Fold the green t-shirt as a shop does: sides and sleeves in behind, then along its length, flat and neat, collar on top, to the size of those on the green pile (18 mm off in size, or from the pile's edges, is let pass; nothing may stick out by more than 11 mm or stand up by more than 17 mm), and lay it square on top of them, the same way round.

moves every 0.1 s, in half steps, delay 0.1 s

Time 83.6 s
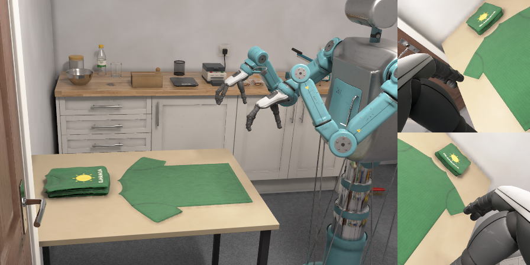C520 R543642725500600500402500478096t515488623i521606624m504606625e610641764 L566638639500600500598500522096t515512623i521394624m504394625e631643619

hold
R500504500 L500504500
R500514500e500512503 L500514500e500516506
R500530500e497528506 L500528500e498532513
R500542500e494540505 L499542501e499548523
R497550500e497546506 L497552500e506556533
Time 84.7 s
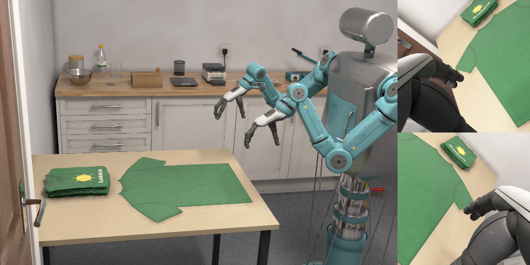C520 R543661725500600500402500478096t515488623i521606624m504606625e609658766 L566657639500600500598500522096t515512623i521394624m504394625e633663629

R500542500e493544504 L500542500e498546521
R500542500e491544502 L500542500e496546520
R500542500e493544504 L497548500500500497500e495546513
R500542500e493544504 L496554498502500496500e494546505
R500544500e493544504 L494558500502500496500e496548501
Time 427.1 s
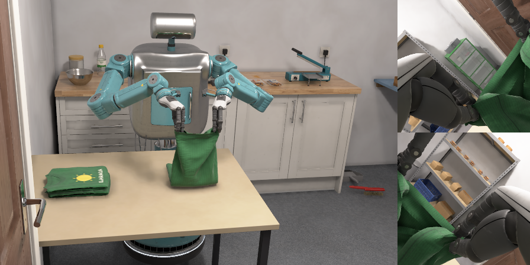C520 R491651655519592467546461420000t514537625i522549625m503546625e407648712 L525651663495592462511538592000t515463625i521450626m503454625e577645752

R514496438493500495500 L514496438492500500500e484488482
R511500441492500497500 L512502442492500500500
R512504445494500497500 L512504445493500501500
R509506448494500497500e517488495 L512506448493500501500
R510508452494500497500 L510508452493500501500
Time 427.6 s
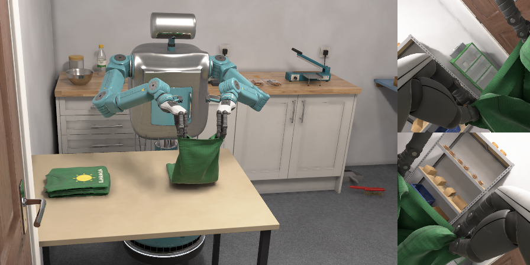C520 R494652640522590462545456422000t514537625i522549625m503546625e413645711 L529651647494590457511544589000t515463625i521450626m503454625e572643747

R509508456494500497500 L509508456
R509510459 L509508459496498501500
R507508463496500498500 L509508462494498500500
R506510468496502498500 L508510468
R505510473496502498500 L507508475497500500500
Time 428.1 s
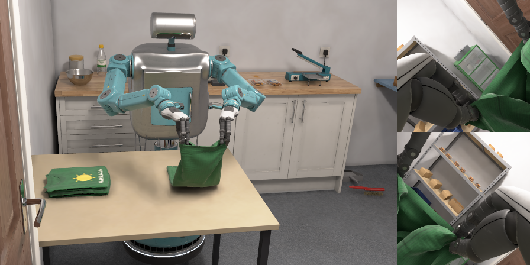C520 R496654630523588459544453424000t514537625i522549625m503546625e418643710 L531654637495588453511547588000t515463625i521450626m503454625e567643744

L502506485
R502502496
R500500500 L500500500
hold
hold
hold
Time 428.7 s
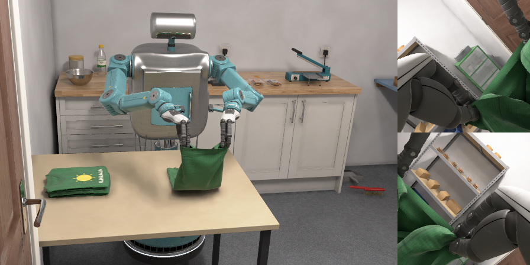C520 R496655628524588458543452424000t514537625i522549625m503546625e419643710 L531654635494588453510548587000t515463625i521450626m503454625e565642743

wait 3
R498500510 L498500510
R497500517503500500500 L495500518503500500500
R495498524504498502500 L495500524
R493498528504498502500 L493498528504500499500
R492500532506500503500 L493500531504500499500
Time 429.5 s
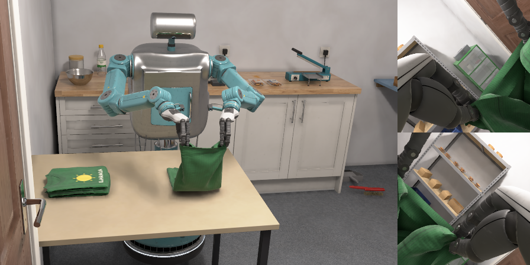C520 R495655632523589460544454423000t514537625i522549625m503546625e416645711 L530655639495589454510546588000t515463625i521450626m503454625e568644745

R494500535506500503500 L492498535506500500500
R494500538506500503500 L491500538506500500500
R491500541506500503500 L491500541507502499500e521498514
R491498544506500503500 L490500542507502499500e522498515
R490498545506500503500 L491498546507500499500e521500514
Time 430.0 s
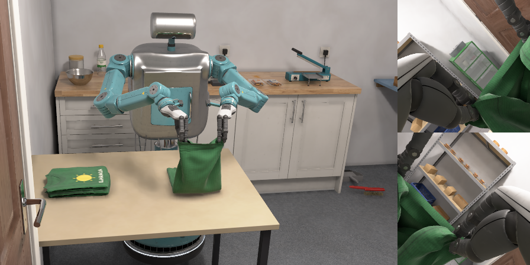C520 R493654642521591464545458421000t514537625i522549625m503546625e412647711 L528654649495591459511542590000t515463625i521450626m503454625e573645748

R490502548507500505500e479502501 L488502549508500500500e518504513
R490502551507500505500 L490502551508500500500
R488504555507500505500 L488504555507500499500
R488510558507500505500 L489508556507500499500
R488514558507500505500 L487514556510500499500
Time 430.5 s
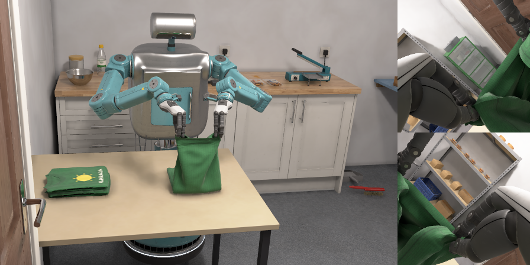C520 R490656656518593469546464419000t514537625i522549625m503546625e407649712 L525655663496593464511536593000t515463625i521450626m503454625e578646752

R491518558507500505500 L487518556510500499500
R489520556510500505500 L487520556510500499500
R488522555510500505500 L489520556510500499500
R488526555508500506500 L488526555510500499500
R489530553508500506500e487512509 L487532553510500499500
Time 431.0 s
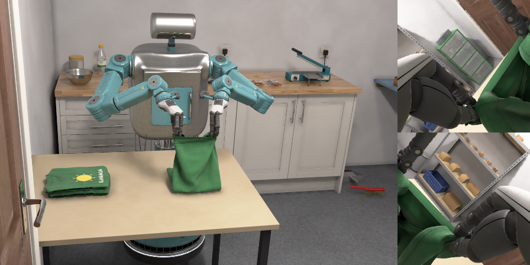C520 R487661671514596475547472417000t514537625i522549625m503546625e403653714 L522661678496596472512528595000t515463625i521450626m503454625e581649756

R491536552510500505500e487514509 L490538551510500499500
R491540549508500503500 L490542548510500499500
R491546546508500506500 L490546545510500499500
R491546541508500506500 L490544542510500499500e508514517
R493548539507500505500 L491546541510500499500e508514517
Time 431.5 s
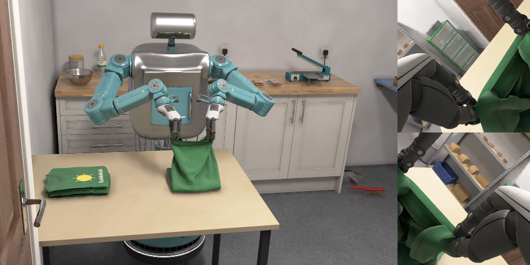C520 R485672684510598482548480415000t514537625i522549625m503546625e400658718 L520672691497598480512520597000t515463625i521450626m503454625e583654761

R491548538508500503500 L491548538507500499500e506518519
R492550535508500503500 L492550535507500499500
R493550531507500505500 L493550531510500499500
R496550525507500505500 L495550527508500500500
R496548523507500505500 L496550523507500499500
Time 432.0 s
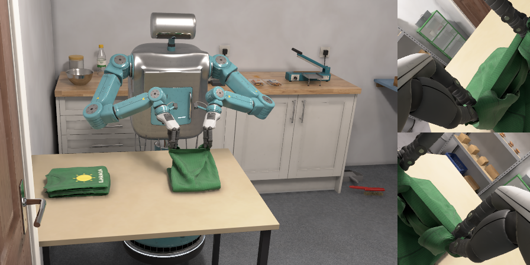C520 R483685693507599489549487414000t514537625i522549625m503546625e398664722 L518685700498599487512513598000t515463625i521450626m503454625e583659766

R496548520507500505500 L495548518507500499500
R498546515506500503500 L495546515507500499500
R498546513506500503500 L495546513507500499500
R498544510506500503500e494510511 L498544510
R498540507e494508508 L498540507506502500500
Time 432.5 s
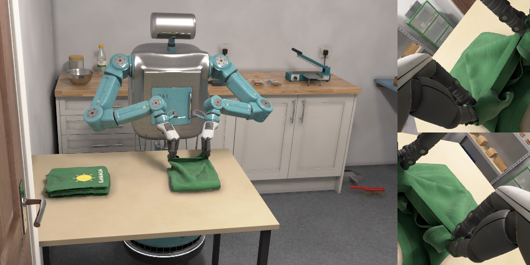C520 R482697697503600494549493413000t514537625i522549625m503546625e397669726 L517697704499600493512507599000t515463625i521450626m503454625e582664769

R500538506504498502500 L500538506
R498536504504500502500 L498536504504500499500
R500532503503500503500 L500532503
R500528500501500501500 L499526501503500500500
R500524500501500501500 L501524501503500500500
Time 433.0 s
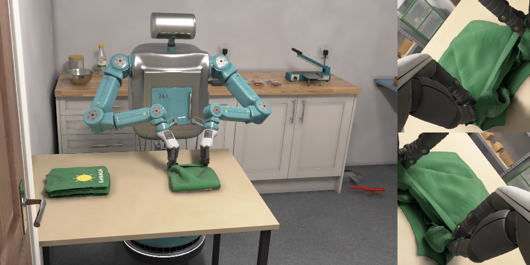C520 R482706698502600497550496413000t514537625i522549625m503546625e397671728 L517705705500600496512504599000t515463625i521450626m503454625e581667771

R500514500 L500514500
L500506500
hold
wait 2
R500504500503500500500 L500504500503500500500
R500508500 L501506499
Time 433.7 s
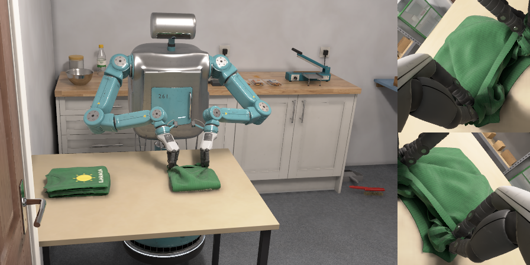C520 R482707698501600497550497413000t514537625i522549625m503546625e397672728 L517707705500600497512503599000t515463625i521450626m503454625e581667772

R500510500501500501500 L501510499503500500500
R500510500501500501500 L500512500503500500500
R501510499504500502500 L500512500503500500500
R501510499 L500510500
L500508500501500499500
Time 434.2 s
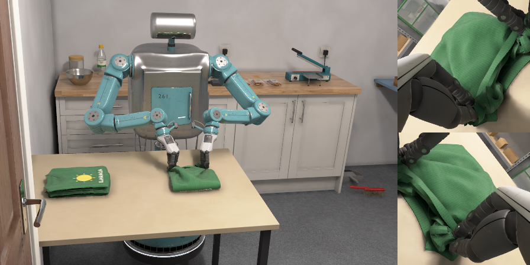C520 R482709698501600500550499413000t514537625i522549625m503545625e397672728 L517709705499600499512501599000t515463625i521450626m503454625e580668771

hold
R500506500
hold
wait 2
R498506507 L500506506
R497506514 L498506513e506496503
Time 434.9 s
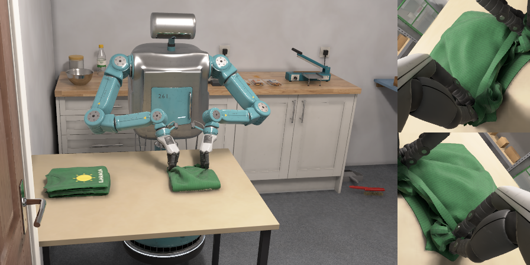C520 R482710698501600500550499413000t514537625i522549625m503545625e397672729 L516710705500600499512501599000t515463625i521450626m503454625e580668771

R495506521 L498506521
R495504524 L496504525
R493504528 L495506530
R493504531 L494506532
R492504532 L493506534
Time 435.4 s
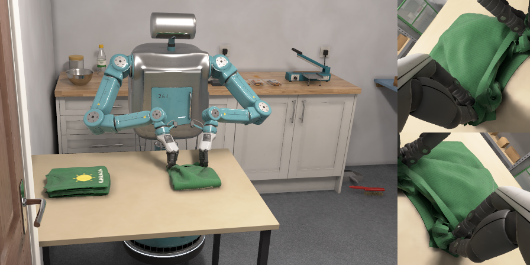C520 R481710704501600500550499413000t514537625i522549625m503545625e396674731 L515710711500600499512501599000t515463625i521450626m503454625e582668774

R492504532 L493504534
R492504529 L493504531
R493504528e496502504 L495506530
R495504524 L496506525
R495504518 L498504518
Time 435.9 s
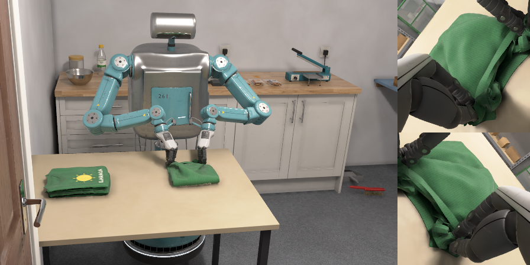C520 R480710711501600500550499413000t514537625i522549625m503545625e394675732 L514710718500600499512501599000t515463625i521450626m503454625e582669777

R497504511 L497506511
L500506506
hold
hold
hold
B495500500
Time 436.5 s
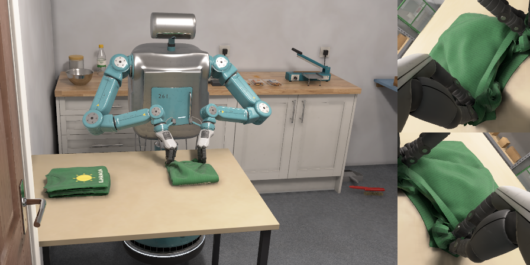C520 R479710713501600500550499413000t514537625i522549625m503545625e394675733 L514710720500600499512501599000t515463625i521450626m503454625e583670777

B484500500
B469500500
B456500500
L498504507 B447500500
B446500500
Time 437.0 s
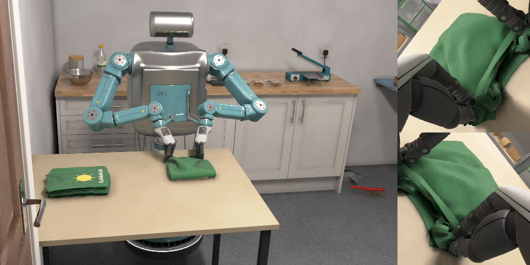C520 R476710730501600500550500413000t514537625i522549625m503545625e390675750 L510710737500600499512501599000t515463625i521450626m503454625e579670795

B451500500
B461500500
B476500500
hold
hold
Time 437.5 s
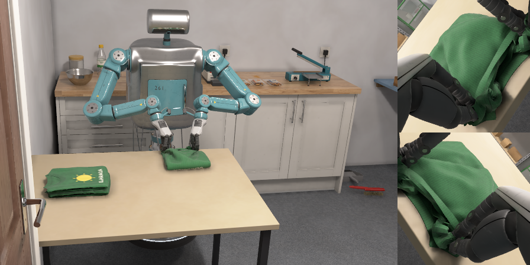C520 R472710748501600500550499413000t514537625i522549625m503545625e387675768 L506709755500600499512501599000t515463625i521450626m503454625e575670812

hold
hold
hold
hold
R500500500 L500500500
R500496500 L500496500
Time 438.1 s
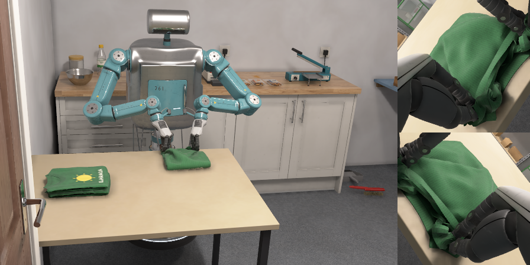C520 R472710747501600500550500413000t514537625i522549625m503545625e387675767 L506710754500600500512500599000t515463625i521450626m503454625e575670811

R501486499499500499500 L501488499497500500500
R501476499496500498500 L501478499496500501500
R500466497494500497500 L503468497493500501500
R500460494494500497500 L502462496493500501500
R500454492494500497500 L503456492493500501500
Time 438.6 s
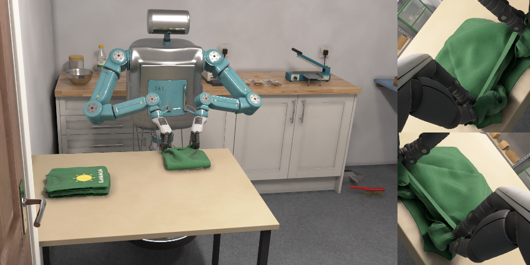C520 R472704747502600497550496413000t514537625i522549625m503545625e387674766 L507704754499600496512504599000t515463625i521450626m503454625e576668811

R503452489493500498500 L505452487493500501500
R506448480492500497500 L505446479493500501500
R507444472493500495500 L505444473493500501500
R506442465493500495500e508470473 L507440466493500501500
R507440461493500495500 L509440462492500500500
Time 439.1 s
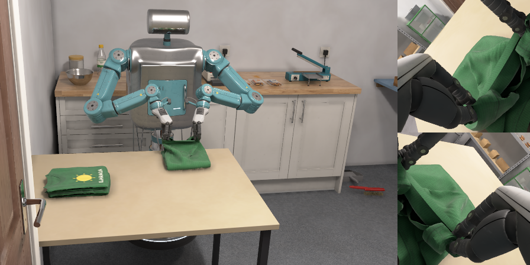C520 R473691742505599491549490414000t514537625i522549625m503545625e390669761 L508691749498599490512511599000t515463625i521450626m503454625e577664806

R509440456493500495500 L510440458492500500500e503470470
R509440456492500494500 L509440456490500501500e502470473
R509440454490500495500 L510440452489500502500e501472475
R509440451490500495500 L510440449489500502500e500474476
R511442447490500495500 L513444447490500501500e497474476
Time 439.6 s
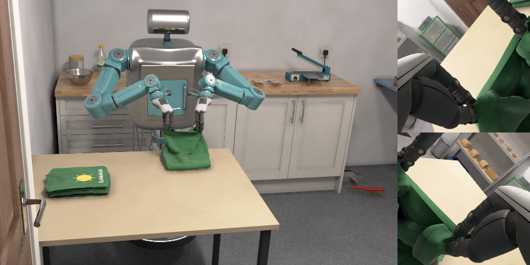C520 R475675730509598484549481415000t514537625i522549625m503545625e392662754 L510675737497598481512519597000t515463625i521450626m503454625e577656799

R512444445489500494500 L512444445490500501500e495474477
R512450445490500493500 L512450445487500501500e495478480
R511456444490500493500 L512456445487500501500
R512464442490500495500 L512464442489500502500
R512470442490500495500 L512468442490500501500
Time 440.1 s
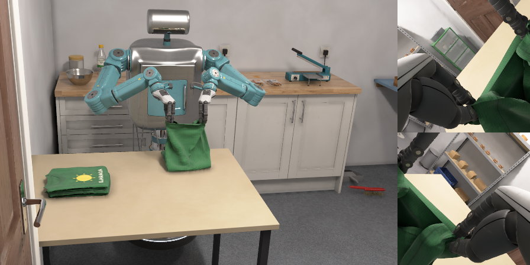C520 R478662715514596475548472417000t514537625i522549625m503545625e395655750 L513662722497596472512528595000t515463625i521450626m503454625e576651794

R512472445492500494500 L512474445490500501500
R511478447492500494500 L512478448490500501500
R509482448492500494500 L512482448490500501500
R509484451492500497500 L512484451490500501500
R509486456493500495500 L510486455493498501500
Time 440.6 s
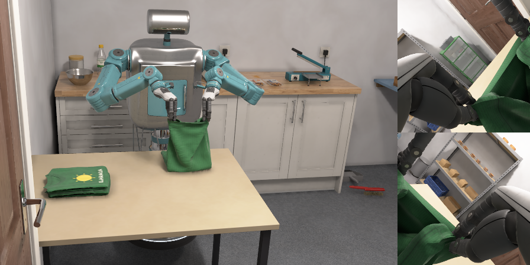C520 R481656701518593469546464419000t514537625i522549625m503545625e397652748 L516656708495593464512536593000t515463625i521450626m503454625e573649790

R509490462494500497500 L510490461493500501500
R506492465494500497500e504488496 L507492466494500500500
R504494472 L505496473494500500500
R502498485 L502498485
R502500496499500499500
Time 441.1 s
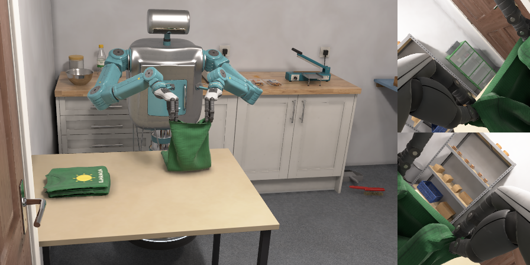C520 R483653692520592465546460421000t514537625i522549625m503545625e399650747 L518653699495591459511541591000t515463625i521450626m503454625e571648788

hold
hold
hold
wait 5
L500500503 B501500500
R498500504 L498500504 B502500500
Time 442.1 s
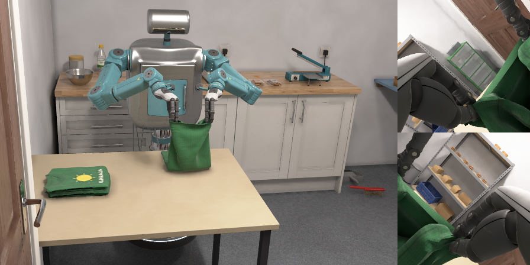C520 R483653691520591465545459421000t514537625i522549625m503545625e398650747 L518653699495591459511541590000t515463625i521450626m503454625e571648788

R497500508 L498500507 B504501500
R495500510 L495500510 B505501500
R495502513 L495500513 B507501500
R494500517 L494500517 B508501500
R492500518 L492500518 B510502500
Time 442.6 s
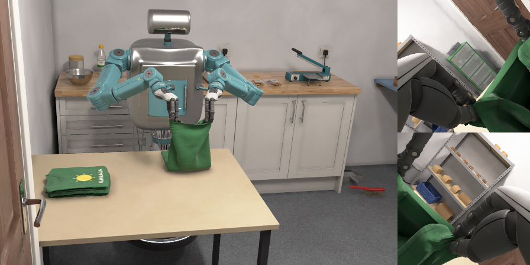C520 R483654692520591465545459421000t514537625i522549625m503545625e398651745 L518653699495591459511541590000t515463625i521450626m503454625e573649786

R492500521 L492500521 B511502500
R492500524 L492500524 B512502500
R489500526 L489500526e507498505 B513502500
R488500528 L486500529e507498505 B514502500
R489502529 L488500528 B515503500
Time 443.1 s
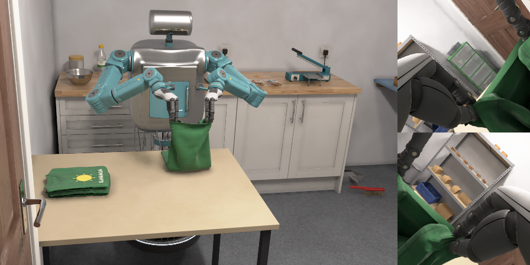C520 R483653692520591464545459421000t514537625i522549625m503545625e397653740 L518653699495591459511541590000t515463625i521450626m503454625e577649781

R487500531 L487500531 B515503500
R486500532 L489500532 B515503500
R486500532 L486500532 B516503500
R486500532 L486500532 B516503500
R487500531 L487502531 B516502500
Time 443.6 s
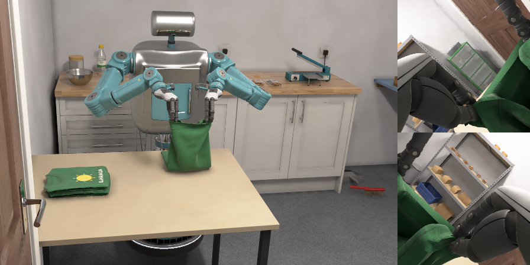C520 R483654692521591465545459421000t514537625i522549625m503545625e398654733 L518653699495591459511541590000t515463625i521450626m503454625e581651775

R486500532 L486500532 B516502500
R486500532e489498502 L486500532 B516503499
R489500529e489496502 L487500531 B515503499
R490500528 L490500528 B514503500
R489500526 L489500526 B513502501
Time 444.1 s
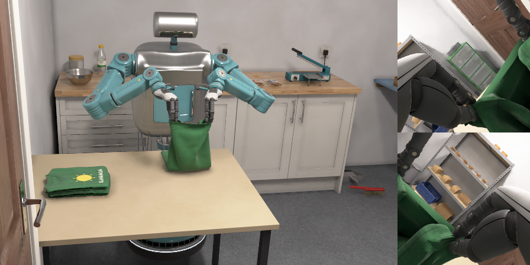C520 R483653692520591464545459421000t514537625i522549625m503545625e397655727 L518653699495591459511541590000t515463625i521450626m503454625e584652767

R491500525 L488500525 B512502500
R491500522 L491500522 B511502500
R492500521 L491500519 B510502500
R492500518 L494500517 B509501500
R494500514 L494500514 B507501500
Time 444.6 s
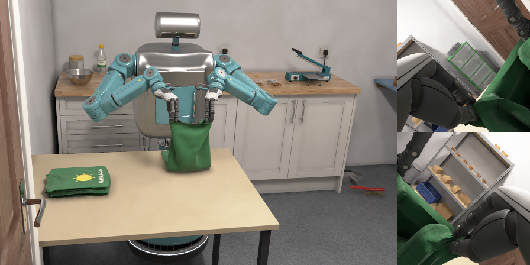C520 R483653692520591465545459421000t514537625i522549625m503545625e398656722 L518653699495591459511541590000t515463625i521450626m503454625e585653762

R495500510 L494500511 B505501500
R497500508 L497500508 B504501500
R498500507 L500500506
L500500503
hold
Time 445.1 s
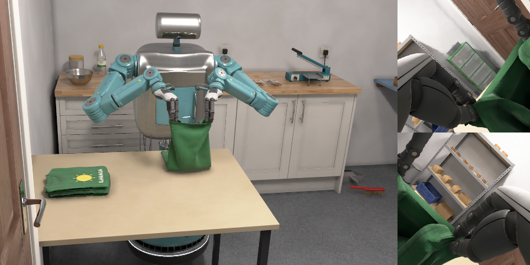C520 R483654692520591465545459421000t514537625i522549625m503545625e399656720 L518654699495591459511541591000t515463625i521450626m503454625e586653760

hold
hold
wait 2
R500504489 L503504489
R502508476 L508508476
R503512465 L510514466
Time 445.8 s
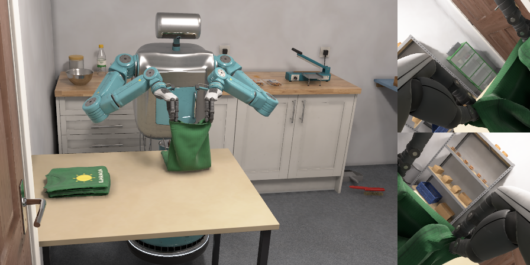C520 R483654691520591465545459421000t514537625i522549625m503545625e398656721 L518654698495591459511541591000t515463625i521450626m503454625e586653760

R504514461 L510516464
R504518458 L513518461
R503522456 L514520457
R503526456 L516526455500500500500
R503530453500500500500 L514530457
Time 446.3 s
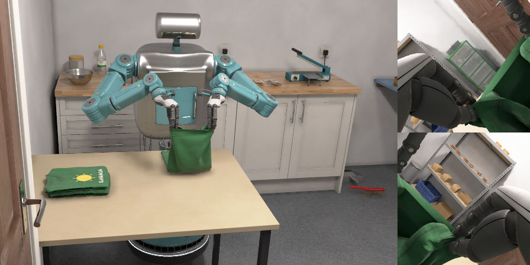C520 R484659680520591465545460421000t514537625i522549625m503545625e397657722 L521659688495591460511541591000t515463625i521450626m503454625e586655761

R503536453501500501500 L516536458503500500500
R503540453504500502500 L517540457504500499500
R500544453506500503500 L517544457506500500500
R500546453506502503500 L517546457507500499500
R500548453506502503500e509500498 L517548457507500499500e493500493
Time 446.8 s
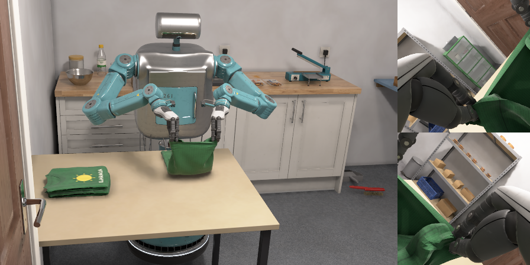C520 R484669668518593468546463419000t514537625i522549625m503546625e399659722 L525669676495593463511537592000t515463625i521450626m503454625e584657761

R502550452506500503500 L517550457507500499500
R502548452507500505500 L519550455507500499500
R503548453507500505500 L516550455507500499500
R503548453507500505500 L516548455507500499500
R503550456507500505500 L516548458510500499500
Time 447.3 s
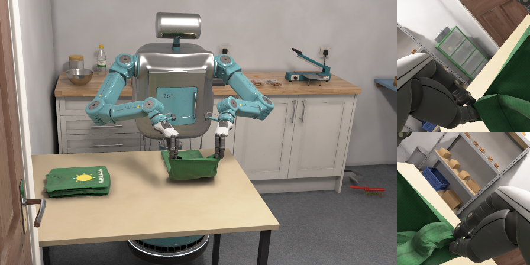C520 R485682656515595474547470417000t514537625i522549625m503546625e403660721 L529682665496595470512530594000t515463625i521450626m503454625e580657757

R503548459507500505500 L514548462510500499500
R504548463507500505500 L511550465509500498500
R503548465507500505500 L511548468507498499500
R503546468507502505500 L510546469507498499500
R502544473507502505500 L510544472507500499500
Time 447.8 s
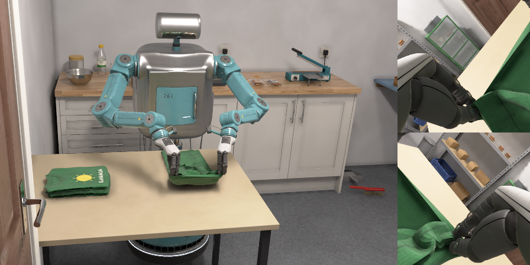C520 R486695647512597481548478415000t514537625i522549625m503546625e411660720 L532695656497597477512523597000t515463625i521450626m503454625e573658753

R502542476506500503500 L508542476507500499500
R501538477504500504500 L509538481507500499500
R502534482504500504500 L506536483506500497500
R502530485504500504500 L505530485506500497500
R502524487 L503524489
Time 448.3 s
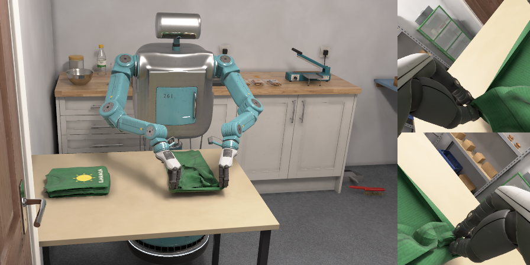C520 R487705641508599486549484414000t514537625i522549625m503546625e419659719 L533705650498599484512517598000t515463625i521450626m503454625e565657749

R500514492501500501500 L503514494
hold
hold
hold
hold
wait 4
